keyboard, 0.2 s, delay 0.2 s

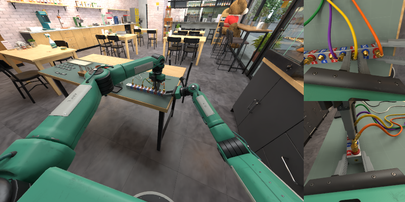R 99 449 624, -86 38 35, 38 0 92, 35. L 35 420 657, 0 100 0, 77 0 -63, 18. Camera 469, 0 64 77, 100 0 0

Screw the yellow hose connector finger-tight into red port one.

R> x10 L> w1 q24
